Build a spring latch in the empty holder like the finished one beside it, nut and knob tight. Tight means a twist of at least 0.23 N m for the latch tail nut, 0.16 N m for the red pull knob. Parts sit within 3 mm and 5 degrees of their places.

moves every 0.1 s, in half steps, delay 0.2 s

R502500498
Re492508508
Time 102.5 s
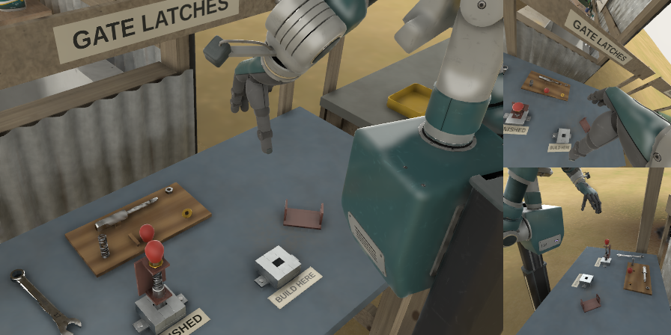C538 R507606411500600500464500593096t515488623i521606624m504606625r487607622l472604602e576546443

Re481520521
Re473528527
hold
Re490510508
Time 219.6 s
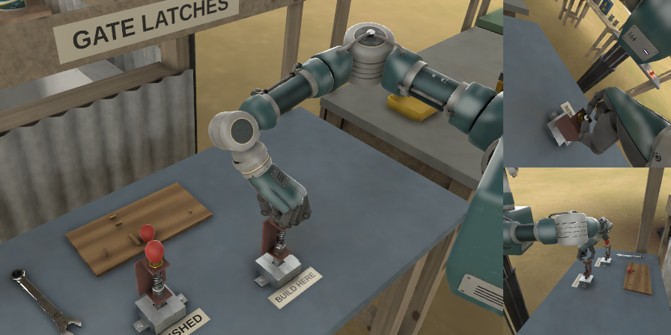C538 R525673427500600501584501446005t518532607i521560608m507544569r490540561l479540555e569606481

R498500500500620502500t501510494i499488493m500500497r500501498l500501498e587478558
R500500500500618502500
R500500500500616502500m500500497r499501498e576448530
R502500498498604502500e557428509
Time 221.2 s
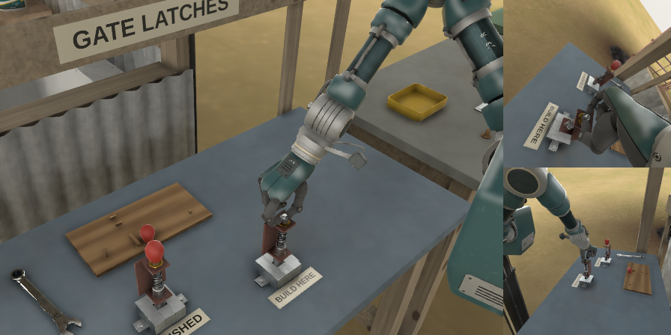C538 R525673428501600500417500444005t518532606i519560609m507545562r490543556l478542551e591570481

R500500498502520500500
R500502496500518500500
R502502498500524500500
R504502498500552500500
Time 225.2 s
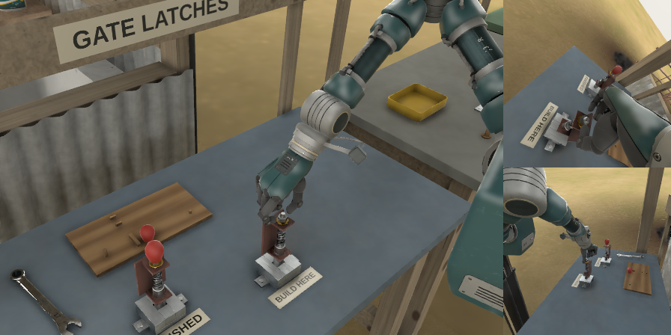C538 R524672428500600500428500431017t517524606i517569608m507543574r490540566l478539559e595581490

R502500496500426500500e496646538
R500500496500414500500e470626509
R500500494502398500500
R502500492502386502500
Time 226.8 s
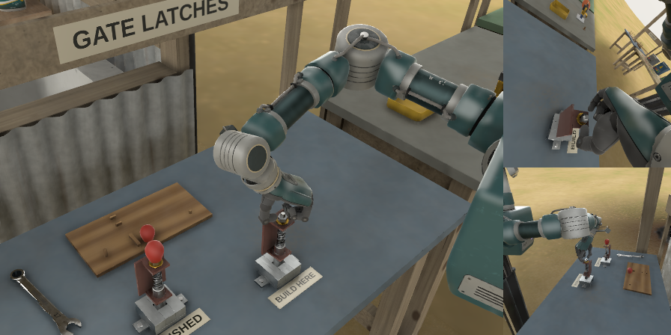C538 R526672427500600500588500547017t517524606i517569608m507543574r490540566l478539559e558604468

hold
hold
R502502498t500505500i500495500
R502506498
Ri501495500
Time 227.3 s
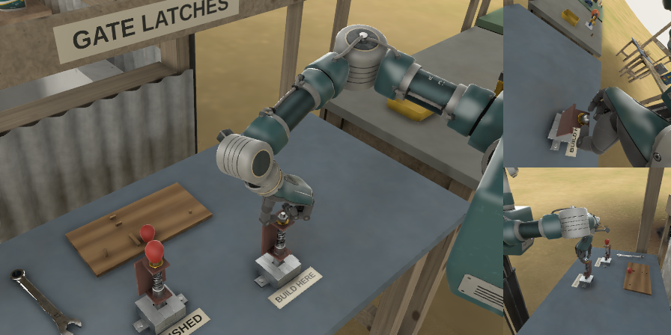C538 R526672427500600500587500550016t517525606i517568608m507543574r490540566l478539559e558604468

Ri501495500
R502502498t501501500i501495500e500494498
Rt500502500i500495500
Rt500503500i500495500
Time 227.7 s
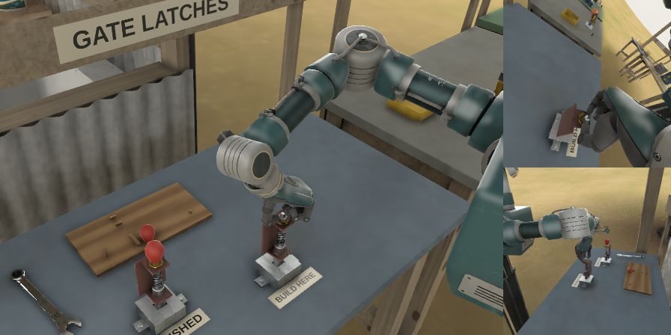C538 R526673428500600500587500550008t517530606i518562608m507543574r490540566l478539559e558604468

R500500498500504500500i499500500
R500500496500522500500t501503498i501497498m500500499r500500499
R500502496500546500500t501507496i502493495m500500497r500500497l501500497
R500500496500578500500t501509495i502489494e515512523
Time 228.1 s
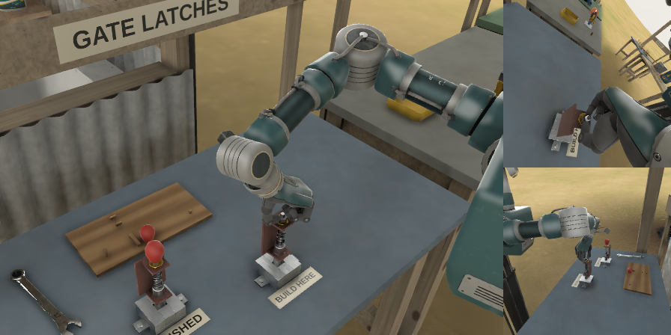C538 R526673427500600500590500544005t517531607i518560608m507543574r490540566l478539559e558604468

R500500496498604500500m500500497r500500497
R498500498498618500500t501510496i502488494m500500497r500500497l501501498e538514550
R500500498500620500500m500500497l501501498
R500500498500620500500m500500497r500500497l500500498e561504563
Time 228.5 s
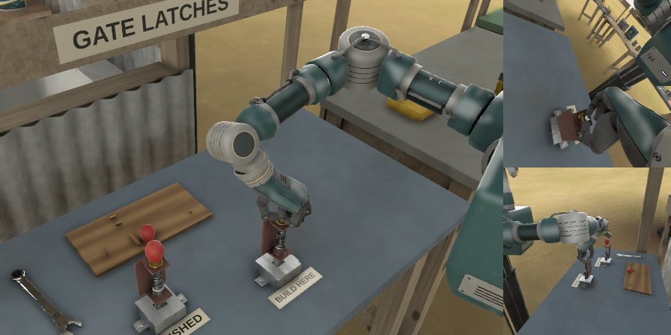C538 R526674427500600500597500476004t518532606i518560608m507543570r490540562l479539556e563607475

R500500498498618500500m500500497r500500497l500500498
R498500500498618500500e581492564
R498500500500620500500i502488493m500500497r500501498l500501498
R500500500500620502500e586468548
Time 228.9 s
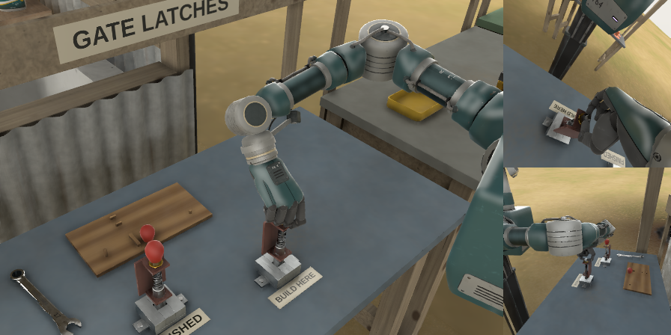C538 R525674427500600500544500410004t518532606i519560608m507544567r490540559l479540553e578607489

R500500500500616502500
R502500500498600502500m500501498r500501499l500501499e559434513
R502500498498584502500
R500502498500576502500
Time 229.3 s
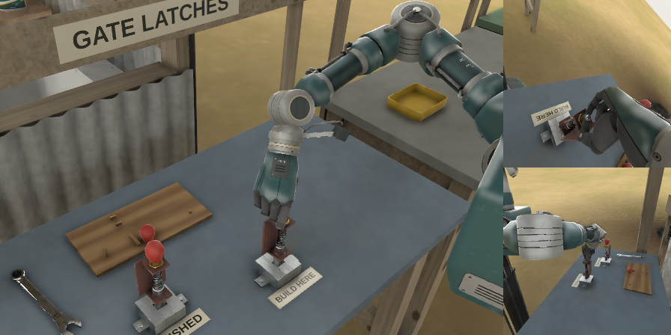C538 R525674428500600500463500407004t518532606i519560608m507544564r490541558l478541552e593597495

R502500496500558500500m500501499r499501499
R504500496500536500500
R502500498500524500500
R500502500500524500500e477430437
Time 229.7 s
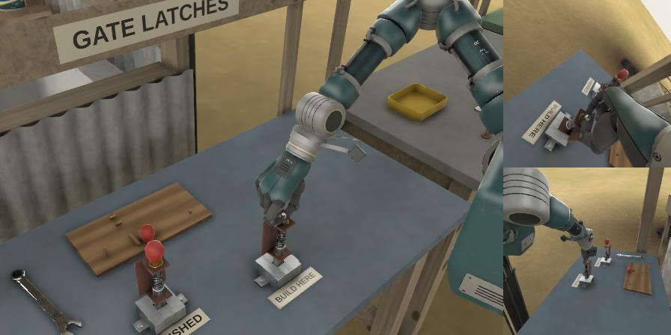C538 R525674428500600500428500431005t518532606i519560608m507545563r490542557l478542551e593577487

R506502494500522498500e484458459
R508502492500520498500e511530529
R502502500500522500500e527572569
R498502506500526502500
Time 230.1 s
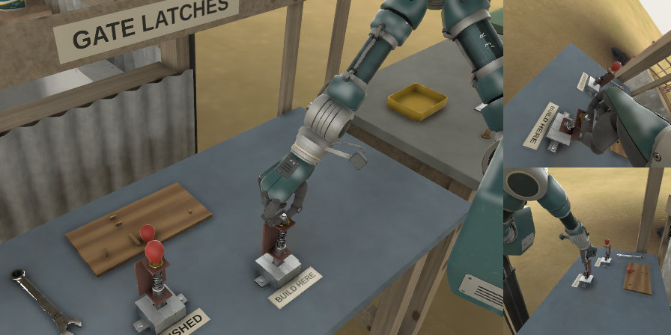C538 R525674427500600500418500443005t518532606i519560608m507545562r490542556l478542551e591570482

R500502500500524500500
R500502496502524500500
R502502496502534498500
R504502498500562498500
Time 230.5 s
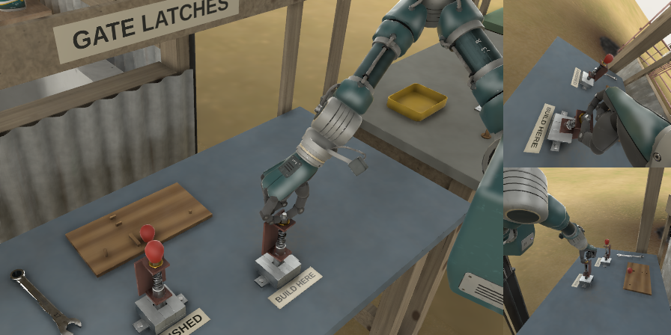C538 R525674428500600500409500458005t518532606i519560608m507545562r490542556l478542551e594581490

R504502500500586500500
R502502500500604500500e439528479
R502502498500614500500
R502502496502620500500e401508435
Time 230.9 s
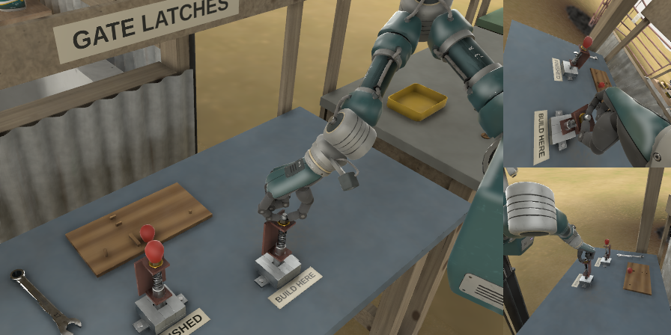C538 R526674429500600499401500514005t518532607i519560608m507545562r490542556l478542551e588588490

R504502496502622498500
R506502496502620498500e415518430
R506502496500618498500
R506502496500600498500
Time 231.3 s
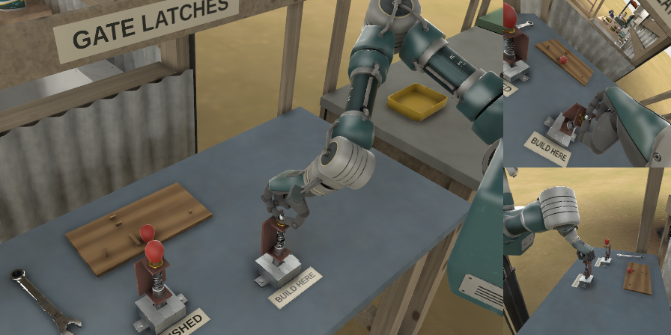C538 R526673428499600499447500585005t518532606i519560608m507545562r490542556l478542551e568591476

R506502496502574498500e469520469
R504502496502542498500
hold
hold
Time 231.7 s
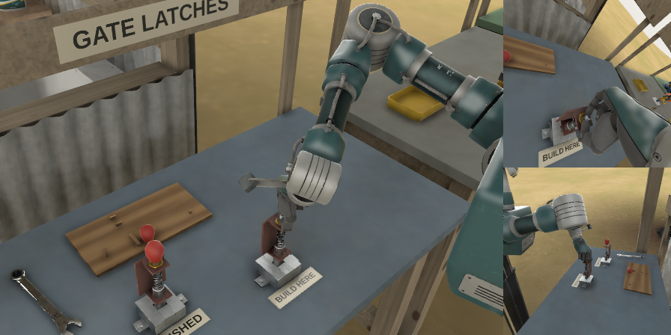C538 R526673428498600501499499600005t518532606i519560608m507545562r490542556l478542551e561595469

R504500498t500508496i501489494r500501499
R502498498500496498500t500503499i501495498
R502496498500478498500t500499500i501500500r500499500
R500494500500454498500i501501500r500499500
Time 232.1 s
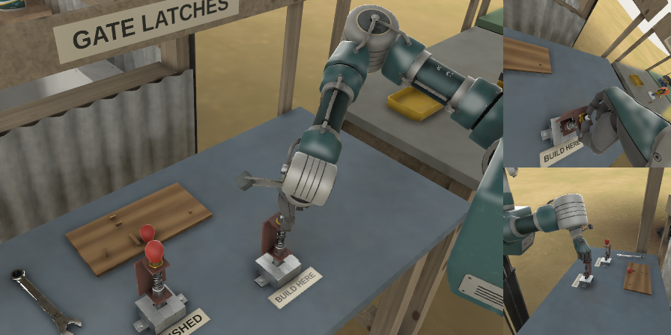C538 R526673428499600501499499600005t518532607i518560609m507545562r490543556l478542551e561595469

R500494502500422500500t500498500i500502500e538478534
R500494502500396500500t500497500i500503500
R500496500500384500500t499495501i499505499m500500501r500500501e575478567
R498498500500382500500t499493501i499508499m500499505r500499504l500500503
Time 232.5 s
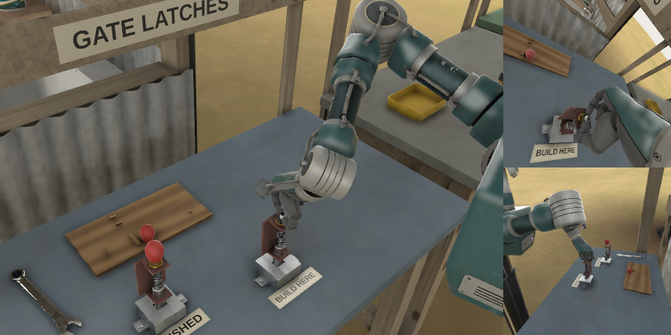C538 R526673429500600500448500586009t518530607i519562609m507545562r490542556l478542551e569591476

R498500498500380500500t499496500m500499506l500499504e598496573
R498500498500382502500i499504500m500500506r500499507l500499503
R498498496500394502500i499501500m499500506l501498505e584494546
R498498496500406500500m499499505r500500504l501498503
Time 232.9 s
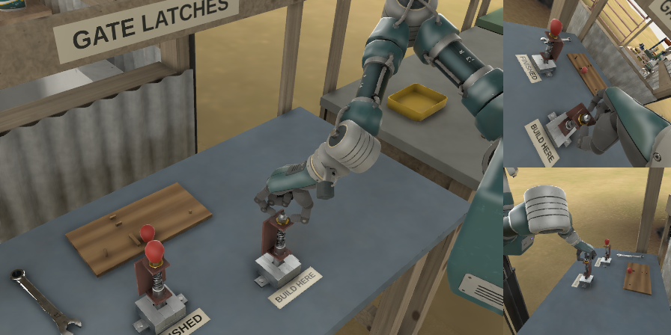C538 R526673429501600501401500515018t517524607i518570608m507544568r490540561l478541555e588589490

R496498496498418500500m500499504r500500502l501499503e536466502
R496498496498438500500r500500502l500500502e513452483
R496498498498454502500e499446472
R498498498500460502500e495470480
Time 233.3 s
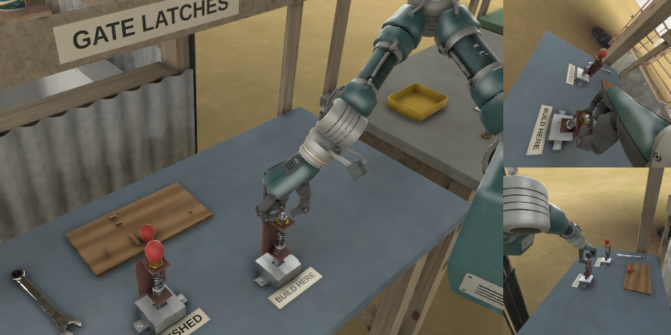C538 R525673429500600501410501456017t517524607i517570608m506543574r490540565l479539559e595582491

R496498498500460500500e505520514
R498500496500460500500e510568538
R500500496500450500500e514606551
R502500496500436500500e506632546
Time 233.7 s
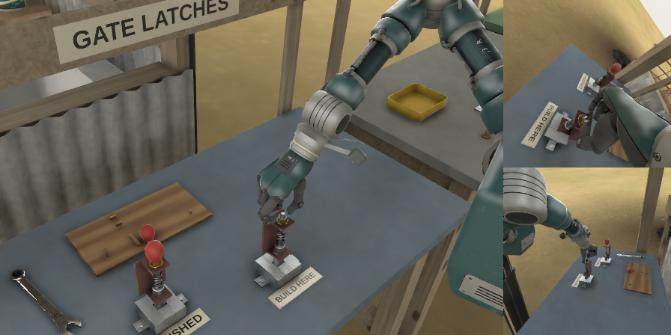C538 R524672428500600500427500432017t517524607i517570608m507544574r490540566l478539560e596584492

R502498494500428500500e495632530
R502500494500420500500e474610507
R502500494502402502500
R500500494502386502500
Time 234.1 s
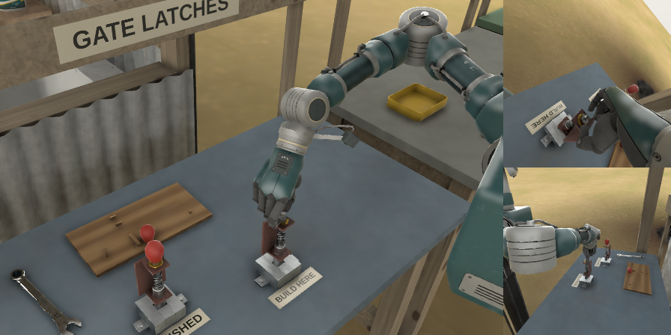C538 R525672428500600500469500405017t517524607i517570608m507544574r490540566l478539560e594610498

R502500494500380500500
R502500494502380500500e409508442
R504500494502380500500
R504500496504380502500
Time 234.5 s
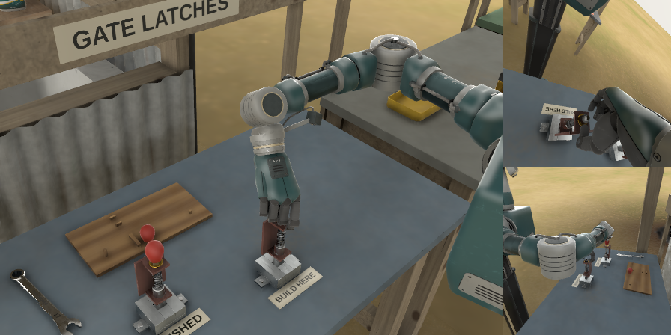C538 R525672428499600499551500414017t517524607i517570608m507544574r490540566l478539560e577617489

R504502498504380502500
R504500498504380502500
R504500498504380500500
R504500500506390502500
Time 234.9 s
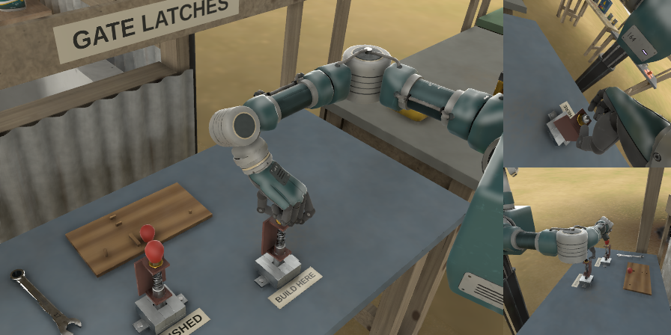C538 R526672427499600498599500485017t517524607i517570608m507544574r490540566l478539560e563618476

R502500502504414502500e478388457
R500498502504444502500
R500496502504474502500
hold
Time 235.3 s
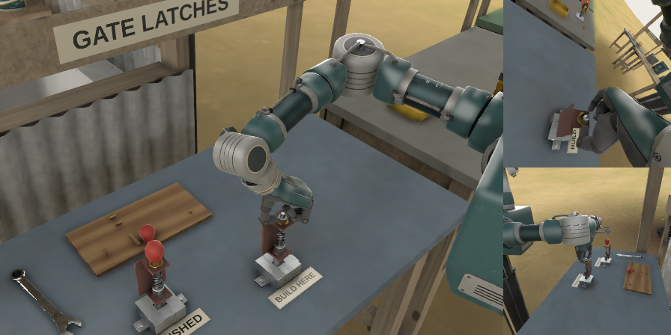C538 R526672427500600500588500547017t517524607i517570608m507544574r490540566l478539560e558603468

R500500500
hold
Rt500505500i500495500
R502502496500500500500i501495500
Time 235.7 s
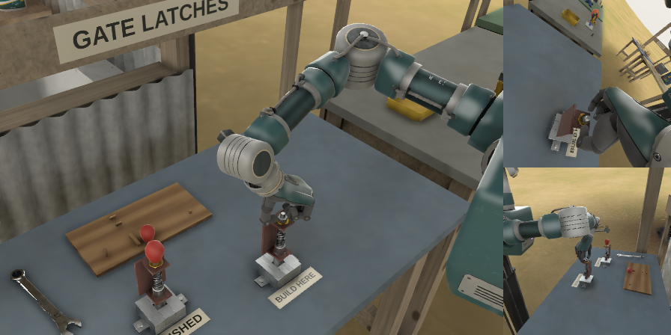C538 R526672428500600500587500550017t517524607i517570608m507544574r490540566l478539560e558603468

R500506498i501495500
R500506498i501495500
Ri500495500
Rt500502500i500495500
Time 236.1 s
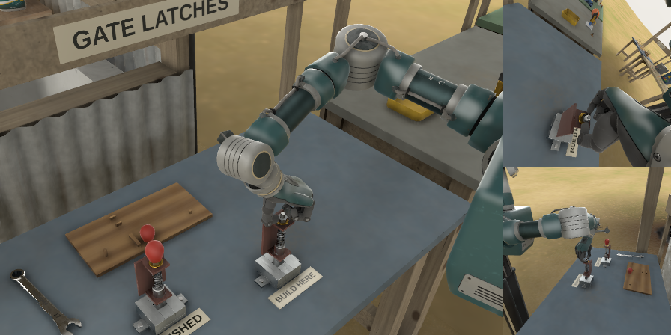C538 R526673428500600500587500550009t517529607i518564608m507544574r490540566l478539560e558604468

R502502498t500503500i500495500
Rt501504500i501495500
R500502498500508500500t501501499i501498499
R500502496500530500500t501506496i501493496m500500498r500500498l501500498
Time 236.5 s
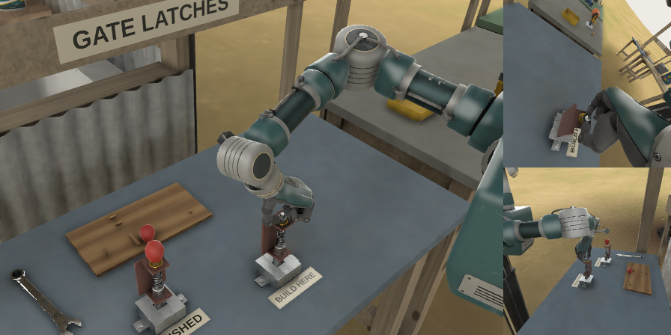C538 R526674428500600500587500550005t517531607i518559609m507544574r490540566l478539560e558604468

R500502496500556500500t501511493i502489492m500500497r500500497e507510512
R500500496500584500500t501513493i502487492m500500497l501500497
R500500496498604500500t501513493i503485491m500500497r500500497e528512539
R500500498498612500500t501514493m500500497r500500497l501500498
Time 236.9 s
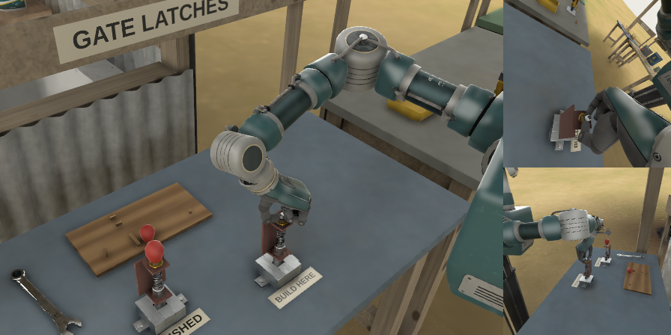C538 R526674427500600501599500513005t518532606i518560608m507544571r490540564l479539557e559606471

R500500498500614500500m500500497r500500497l500500498e549508556
R498500498500614500500m500500497r500500497l500500498
R498500500498612500500e569500563
R500500500498612500500m500500497r500501497l500501498
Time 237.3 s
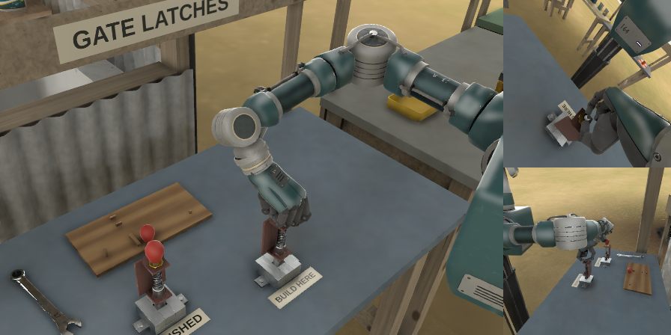C538 R525674427500600501576501436004t518532606i520559608m507544568r490540561l479539555e569608482

R500500500500612500500e583482556
R500500500500614502500m500500497r500501498l500501498
R500500500500610502500e576456534
R502500500498598502500m500501498r500501498l500501499
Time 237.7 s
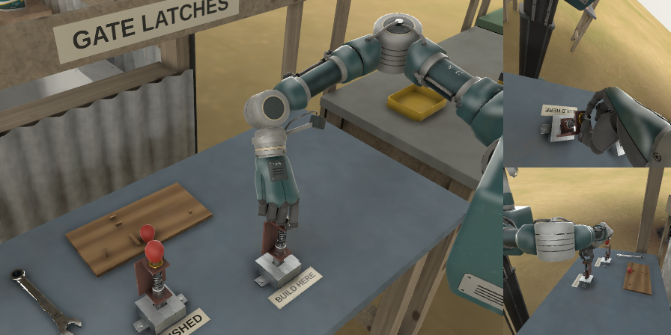C538 R525674428500600501504501400004t518532607i520560609m507544564r490541558l479540553e586604494

R500500498500588502500e538422496
R502500496500566500500
R502500496500538500500r499502499l500501499
R502500498500522500500
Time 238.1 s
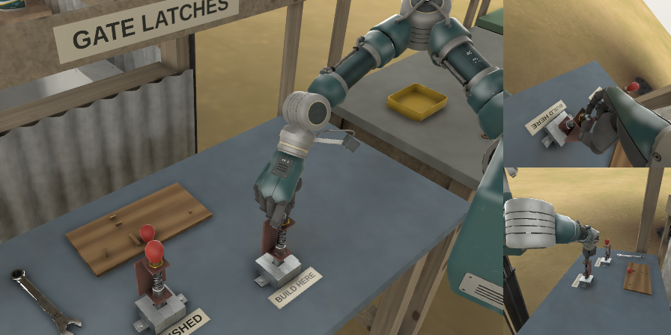C538 R525674428500600500443500418004t518533606i520560609m507545563r490542556l478541552e594590494

R502500498500516502500
R502500498502516502500
R502500496502516500500e489456473
R502500496500516500500
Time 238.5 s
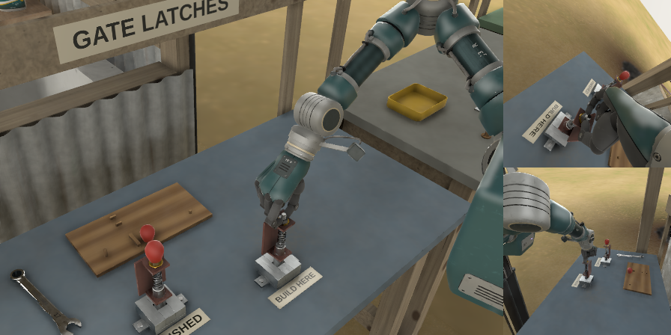C538 R525674428500600500432500427004t518533606i520560609m507545563r490543556l478542551e594582490

R500502496500516500500
R502502498500516500500
R502502500502516500500e484454457
R502502500502516500500t501513494i501484490e491472470
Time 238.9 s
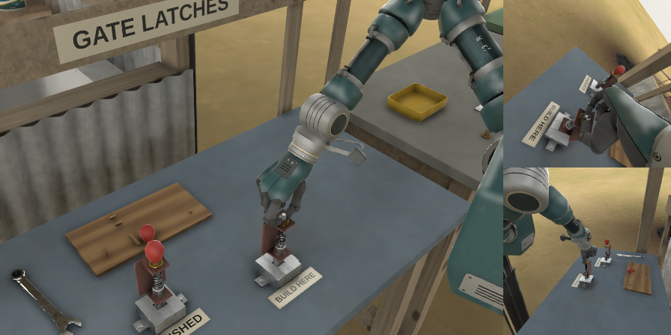C538 R525674428500600500424499435004t518533606i520560609m507545563r490543556l478542551e591571482

R504502494500516498500e498496494
R504502494500516498500
R502502498500520500500
R502504500500542500500
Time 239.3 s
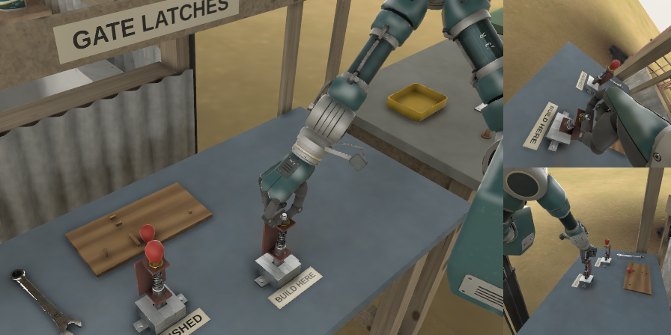C538 R525674428500600500417500444004t518532607i520559609m507545563r490543556l478542551e591569480

R502504500500566500500
R502502500500582500500e487568529
R502504498500596500500
R502504496500608500500e426522467
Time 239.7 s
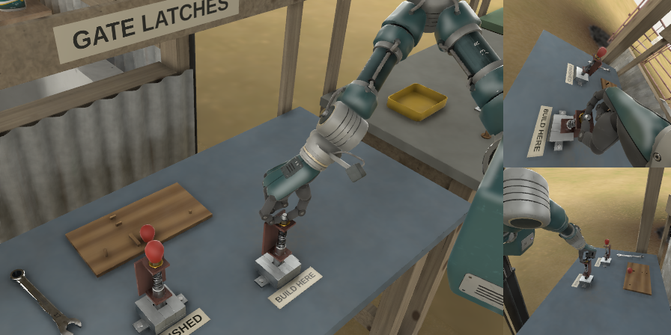C538 R526674429500600500401500483004t518532607i521559609m507545563r490543556l478542551e593585491

R504504498500614500500
R504504498502614498500e407510434
R504504498502614498500
R504504496502614498500e423520436
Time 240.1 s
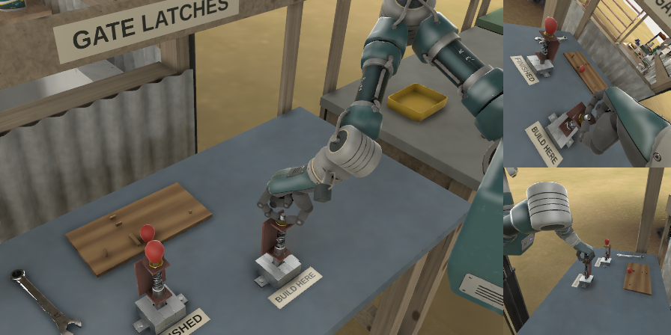C538 R526674429499600499420500560004t518532607i521559609m507545563r490543556l478542551e576588482

R506504496500616498500
R506504496500610496500e450530452
R504502496500588496500
R504502496500562498500
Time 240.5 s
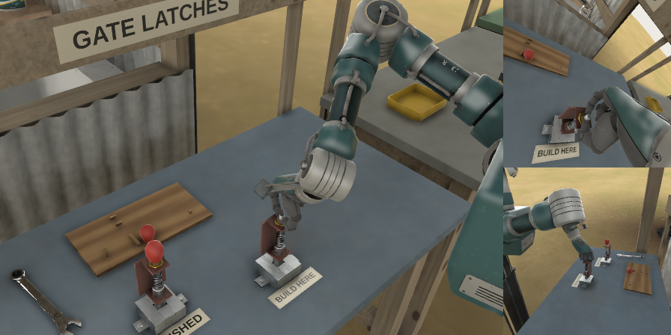C538 R526674428499600500489500599004t518532607i521559609m507545563r490543556l478542551e562593470

R504502496500534498500
hold
hold
Rt501509496i500488493
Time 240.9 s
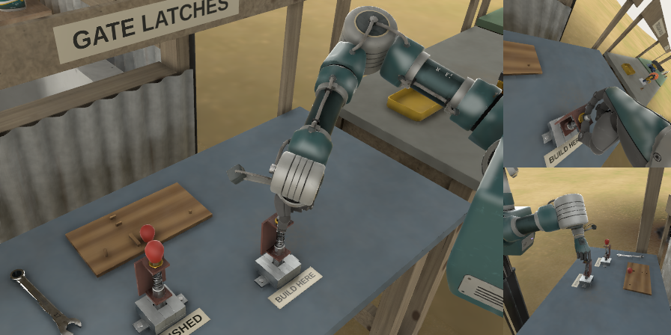C538 R526674428499600500518500598004t518532607i521559609m507545563r490543556l478542551e560595467

R502498498500496498500t501503499i500496498
R502496498500478498500t500499500i501500500
R502496498500454498500t500498500i501501500
R502496500500426498500t500497501i501502500
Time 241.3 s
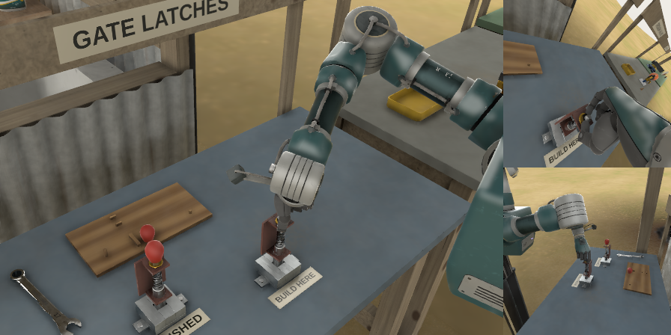C538 R526673428499600500511500599005t519532607i520560609m507545563r490543556l478542551e560594468

R502494502500406500500t500497501i500503500e542472538
R500496502500396500500t499494501i499508499m500499502r500499502l500499501
R500498500500394500500t499494499i498509499m500499506r500498504l500499502e565480557
R498500500500396500500t499496498i498506499m500498507r501497505l501498505
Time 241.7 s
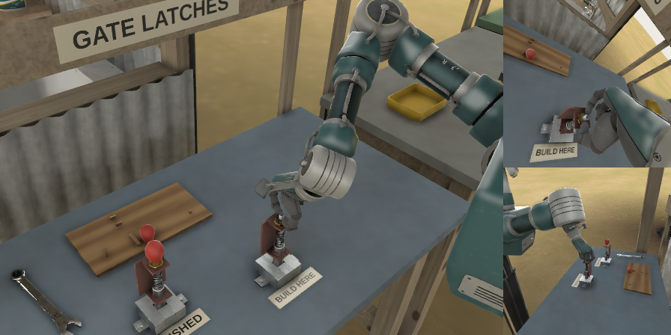C538 R526673429500600500449500586011t518528608i520564609m507544563r490543556l478542551e568590475

R498498498500396502500t499499499i497502500m500499507r500499506l501499503e585496566
R498498498500394502500i498500500m500500506l501498505
R498498496500396502500r500500502e587498552
R498500498500404500500r500500502l500499504
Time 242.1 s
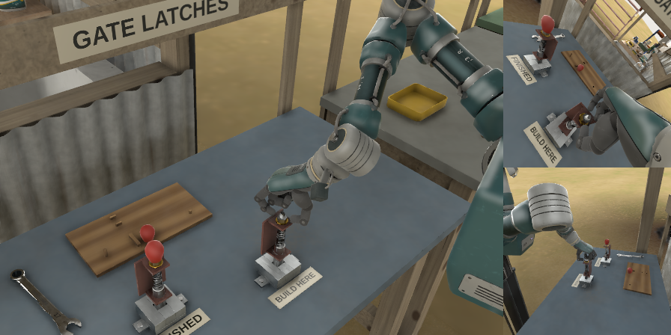C538 R525673429500600500403500526017t517524607i517570608m507543572r490541563l478540556e585588488

R496500496500410500500r500500502l500500502e547472512
R496498496498426500500r500500502
R496496496498448500500r500500502e505450478
R498498496498462500500e490444466
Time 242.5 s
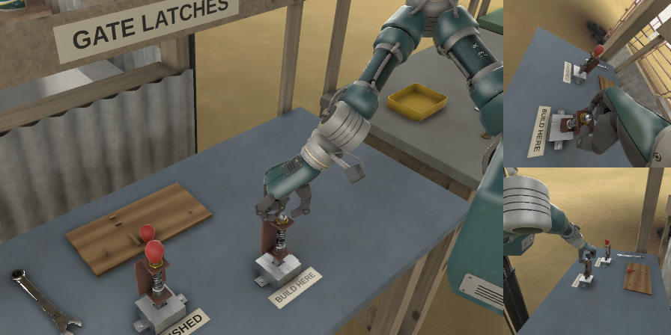C538 R525673429500600501408501461017t517524607i517570608m507543574r490541565l478539559e595583491

R498500498500466500500e491460472
R496500498500468502500
R498500498500468502500
R502500498500460500500e519600559
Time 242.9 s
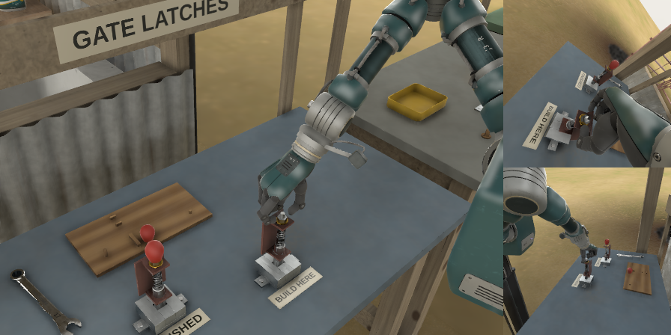C538 R524673428500600500421500438017t517524607i517570608m507543574r490540566l478539559e594576487

R502500496500444500500e515634561
R502498494500432500500e502640544
R500498496500430500500e485616519
R500500496500436502500
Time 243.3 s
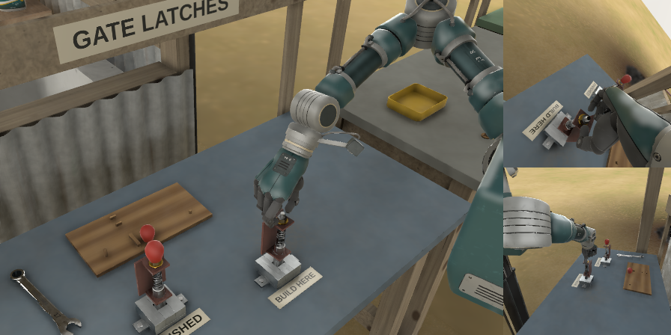C538 R525673428500600500450500413017t517524607i517570608m507543574r490540566l478539559e596600497

R502500494500452502500
R502498494500476500500
hold
hold
